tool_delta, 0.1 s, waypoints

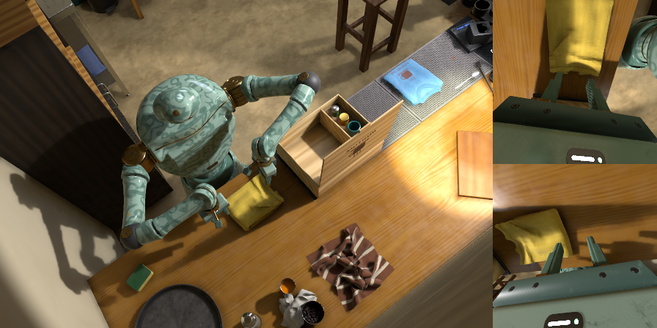R -326 1504 517, 8 100 -2, -80 6 -60, 46. L -152 1490 671, -10 99 -11, -48 4 88, 46. Base. Camera 1650, -13 89 44, 99 15 0

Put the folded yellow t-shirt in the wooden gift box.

R485519495500500500500 L506482496498498465500 B500500500
